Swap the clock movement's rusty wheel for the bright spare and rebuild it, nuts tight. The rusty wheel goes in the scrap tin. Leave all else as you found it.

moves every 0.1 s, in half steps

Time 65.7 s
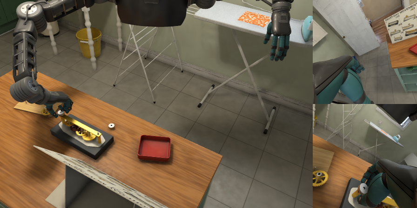C542 R405698453499600501576500565030t515524624i524569625m506570625r490541566e374623516 L611629476500600499504501600096t515512623i521394624m504394625r487393622e633585589

R498500502500598498500
R500500502498570498500i500495500m500495500
R500500500498538498500t499503500i500498500m500496500
R500500500498496500500i500501500m500501500
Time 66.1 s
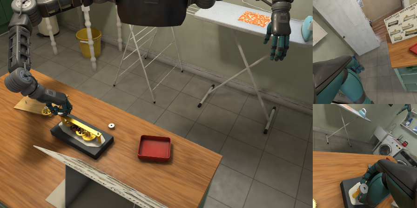C542 R405698453500600501598500518022t515528624i524565626m506565625r490540566e366622527 L611629476499600499504501600096t515512623i521394624m504394625r487393622e633585589

R500500498498454500500t500505499i499497499m500498499
R502500498498418500500t501510497i499493498m500494498r500500497
R502500498500394502500t502514496i499490497m500492497
R502500500500380502500t501515495i499490497m500493497r500500497
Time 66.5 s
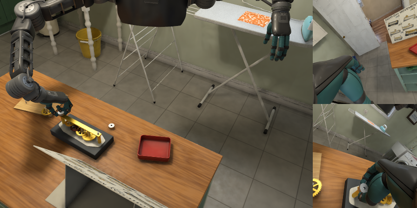C542 R405698453500600500578500562019t516530624i524564625m506563625r490541563e373624517 L611629476500600499504501600096t515512623i521394624m504394625r487393622e633585589

R500500500500374502500r500500497
R500500500500374502500t500516495i498490497m500493497
R500500500500374502500r500500497
R500500500500374502500r500501497e519476480
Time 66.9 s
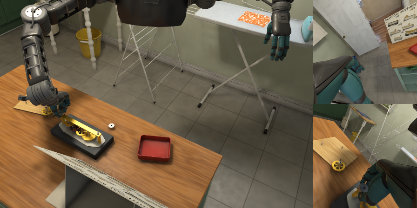C542 R405698453501600499502501600018t516530624i524563625m506563624r490541560e383623507 L611629476500600500504501600096t515512623i521394624m504394625r487393622e633585589

R500498500500374502500
R500500500500376502500
R500500500500376502500t500516495m500493498r500501498
R500500500500376502500
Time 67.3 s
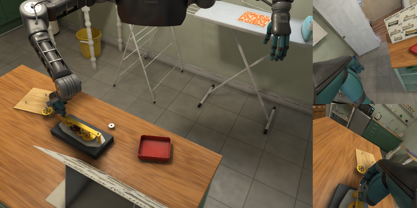C542 R405698453501600500423501564018t516530624i523563625m506563624r490542557e381617508 L611629476500600499504501600096t515512623i521394624m504394625r487393622e633585589

R500500500500376502500
R500500500500376500500e454470547
R500500500500378500500
R498500500500378500500
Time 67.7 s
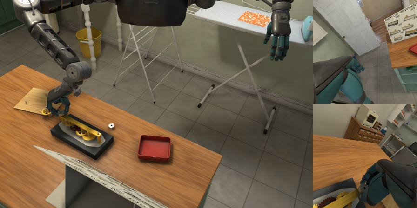C542 R405698453500600500402500481018t516530624i523563625m506563625r490542556e372612517 L611629476499600499504501600096t515512623i521394624m504394625r487393622e633585589

R500500500500376500500
R500500502500376500500
R500500502500376500500
R500500502498386498500
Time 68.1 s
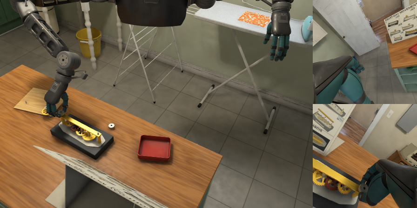C542 R405698453500600501452501412018t516530624i523563625m506563625r490542556e361611536 L611629476499600499504501600096t515512623i521394624m504394625r487393622e633585589

R500500500498402498500
R500500500498432498500t500508498i500495499m500496499
R500500500500466498500t500499500i500499500m500499500
Rt500498500i500502500m500502500
